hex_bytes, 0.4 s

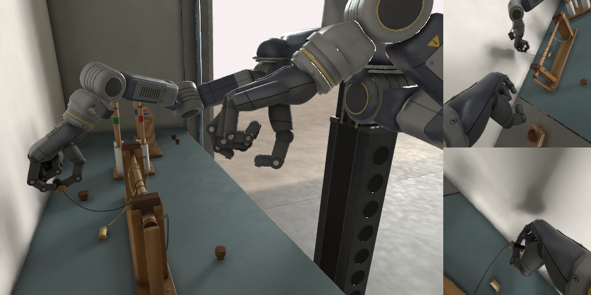R -328 272 526, -1 100 0, -82 -1 -57, 2, tips 18 34 106, 19 57 108, 6 45 63, -10 42 56, -22 42 51. L 27 149 356, -20 97 -13, 95 16 -27, 15, tips 17 -26 106, 17 -68 108, 6 -43 74, -10 -40 66, -22 -39 60. Base. Camera 449, 0 33 94, 100 0 0

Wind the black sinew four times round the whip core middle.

93557145975680E893FFF80080080080D7F37EF8008008007F480B801800800800800800800800800800D7D800800800800800800800800800800800800800800800800800800
